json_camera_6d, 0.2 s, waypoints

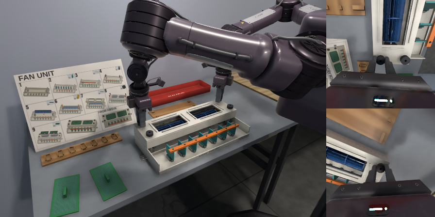R 258 -48 1010, 0 86 51, 51 -44 74, 24. L -84 51 838, -1 86 51, 44 46 -77, 24. Base. Camera 569, 1 -86 -51
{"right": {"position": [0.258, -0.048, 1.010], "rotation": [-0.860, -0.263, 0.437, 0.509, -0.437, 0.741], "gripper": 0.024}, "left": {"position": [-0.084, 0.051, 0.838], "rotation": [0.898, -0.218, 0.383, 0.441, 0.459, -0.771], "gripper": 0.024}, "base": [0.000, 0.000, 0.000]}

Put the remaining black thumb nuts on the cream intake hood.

{"right": {"position": [0.258, -0.048, 1.010], "rotation": [-0.856, -0.266, 0.444, 0.517, -0.433, 0.738], "gripper": 0.000}, "left": {"position": [-0.084, 0.051, 0.839], "rotation": [0.902, -0.215, 0.375, 0.433, 0.461, -0.775], "gripper": 0.000}, "base": [0.000, 0.000, 0.000]}
